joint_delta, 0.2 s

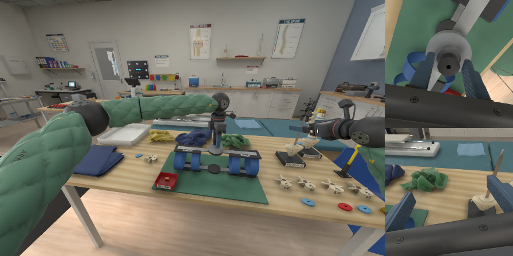R joints -11 52 55 138 -127 76 11, 523 -647 315, 93 -20 -29, -16 -97 17, 110. L joints 102 -1 -91 85 -78 90 -12, 680 -304 194, -1 0 -100, -99 13 1, 42. Torso joints 522. Base. Camera 148 -31 535, 88 -24 -41, -26 -97 0

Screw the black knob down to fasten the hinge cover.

L511500487500513487762500
